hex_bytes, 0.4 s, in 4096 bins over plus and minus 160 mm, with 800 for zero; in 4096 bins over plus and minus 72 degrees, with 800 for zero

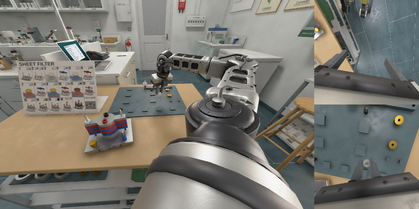R 13 317 570, -13 96 23, 88 0 47, 20. L -429 42 -113, 0 100 0, -47 0 -88, 110. Base. Head -62 36. Camera 1213, 0 59 81, 100 0 0

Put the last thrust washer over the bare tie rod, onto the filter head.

72451C6BA7FD7FB80CFEE800800800800800800000800800800800800
